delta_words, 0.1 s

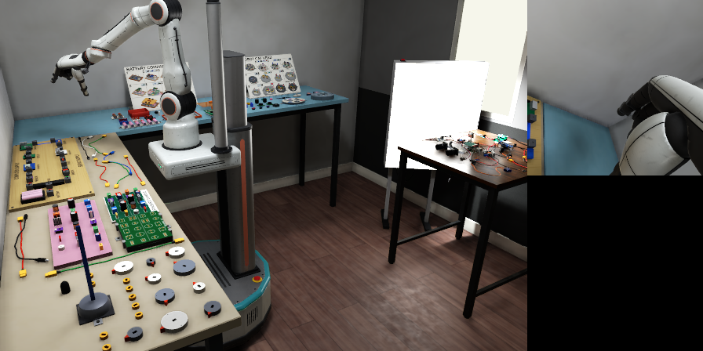R -924 376 2016, -34 85 41, -92 -39 5, 97, tips 21 -16 175, 22 143 178, 9 62 106, -14 57 94, -30 55 85. Base. Camera 1516, -1 39 92, 100 2 0

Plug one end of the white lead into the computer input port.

R right 6 down 12 near 32 tipnear 4 ccw 4 open 1t500500500i500505498m500500500r500500500l500499500
